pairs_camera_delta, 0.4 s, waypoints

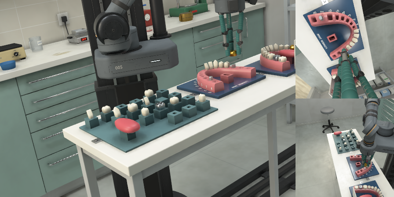R 298 -168 1339, 13 94 32, -84 -6 53, 27. Base. Camera 390, -14 -94 -32

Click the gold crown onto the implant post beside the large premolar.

position x=+4 y=+31 z=+11 grip=-3 | base forward=+0 left=+0 turn_left=+0.0
